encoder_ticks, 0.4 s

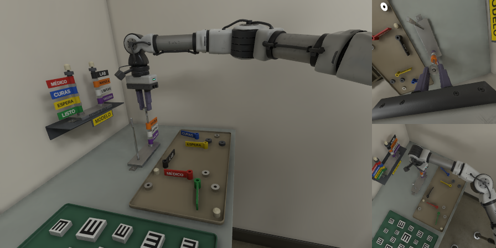R joints 12 99 -95 54 -80 91 -74, 886 171 183, 0 -1 -100, 90 43 0, 23. Torso joints 657. Camera 256 467 381, 73 -57 -38, -63 -78 -5
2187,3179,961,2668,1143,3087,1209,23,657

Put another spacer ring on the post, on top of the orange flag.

2189,3170,957,2673,1138,3077,1212,0,657
